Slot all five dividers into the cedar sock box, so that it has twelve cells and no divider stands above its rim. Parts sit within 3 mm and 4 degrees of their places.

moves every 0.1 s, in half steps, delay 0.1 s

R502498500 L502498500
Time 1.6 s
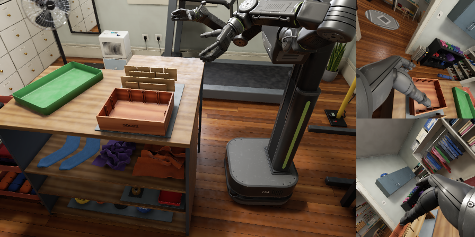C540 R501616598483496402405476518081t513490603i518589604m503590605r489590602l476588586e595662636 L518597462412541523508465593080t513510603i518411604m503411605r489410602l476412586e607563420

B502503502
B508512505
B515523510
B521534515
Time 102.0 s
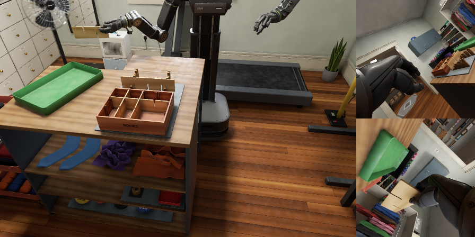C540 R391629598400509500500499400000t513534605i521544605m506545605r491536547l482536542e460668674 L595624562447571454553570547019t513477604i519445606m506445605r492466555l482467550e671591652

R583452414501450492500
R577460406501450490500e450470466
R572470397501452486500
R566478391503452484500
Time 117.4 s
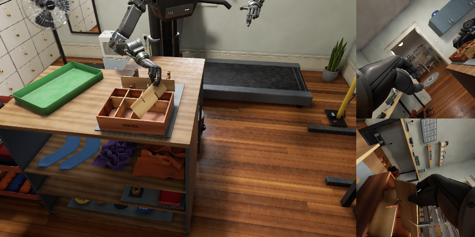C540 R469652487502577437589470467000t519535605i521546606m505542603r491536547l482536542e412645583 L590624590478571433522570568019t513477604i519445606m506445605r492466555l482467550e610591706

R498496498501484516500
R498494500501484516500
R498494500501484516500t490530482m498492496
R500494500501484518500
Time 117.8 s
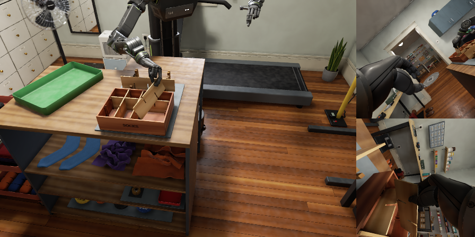C540 R469652487500578437595479475000t516535604i518547605m507544605r491536547l482536542e412641580 L590624590478571433522570568019t513477604i519445606m506445605r492466555l482467550e610591706

R500494500501484518500
R500494500501484518500t493529483i498483492m498487493
R500496500501484516500t506523488i499491496m497480488
R500494500501484516500t518512495i500498500m498484491
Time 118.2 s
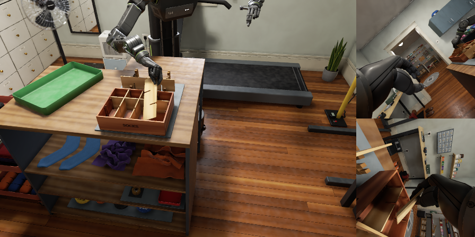C540 R469651486498578437598490484000t498556592i517532598m505542604r491536547l482536542e413638577 L590624590478571433522570568019t513477604i519445606m506445605r492466555l482467550e610591706

R500494498501484518500t516505499m499491494
R500494500501484518500
R500494498501484518500t515506498m499491494
R500494500501484518500
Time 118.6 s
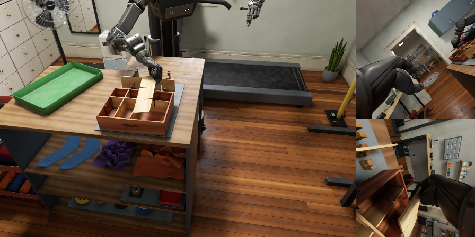C540 R469651486496578437600499492000t501557592i518533600m506539603r491536547l482536542e414636575 L590624590478571433522570568019t513477604i519445606m506445605r492466555l482467550e610591706

R500496500501484518500t514506498
R500496500501484516500i499499500
R500494500501484516500
R500494500501484516500t515507498
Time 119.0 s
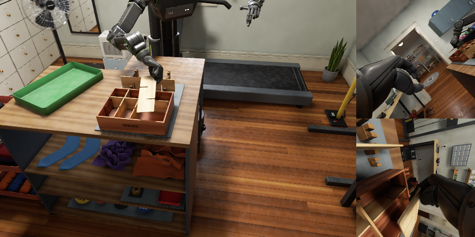C540 R470650485494578437599510503000t500557592i517533600m505539603r491536547l482536542e416632572 L590624590478571433522570568019t513477604i519445606m506445605r492466555l482467550e610591706

R500494500501484518500i499497498
R500496500501486516500
R500502500501490512500i499496498
R498508502500494506500m498490494
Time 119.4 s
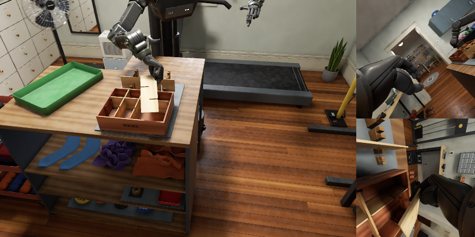C540 R470650485492577437597520512000t500557593i517532600m505539603r491536547l482536542e418630570 L590624590478571433522570568019t513477604i519445606m506445605r492466555l482467550e610591706

R498508502t515508497i499498499
hold
hold
R500500502
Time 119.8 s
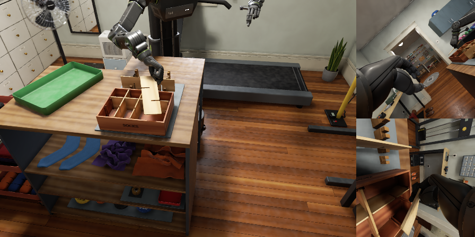C540 R469651485492577437597522514000t501558593i517532600m506539603r491536547l482536542e418630570 L590624590478571433522570568019t513477604i519445606m506445605r492466555l482467550e610591706

hold
hold
R501486508
R501472516e488486497 L496498502
R502460524e476474498 L484500495498502504500
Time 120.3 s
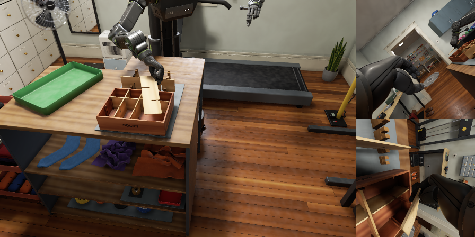C540 R470650486492577437597522514000t501558593i517532600m506539603r491536547l482536542e418629570 L590624590478571433522570568019t513477604i519445606m506445605r492466555l482467550e610591706

R504454530500498500500e470468500 L469504486493502508500
R507456543502494498500e466468503 L446510472487504511500
R508464553502490496500e463478509 L423514460483506517500
R511472563502488494500e461486515 L404516449478508520500
